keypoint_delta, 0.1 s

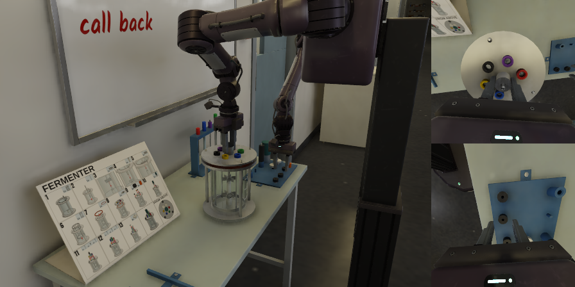R 280 632 1408, 0 100 0, -88 0 47, 40. L 41 442 1161, 0 100 0, 66 0 75, 31. Base. Camera 691, -1 34 94, 100 2 0

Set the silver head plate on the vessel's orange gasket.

R500500500501500500501500500 L501501500479500477520500523 B500500500
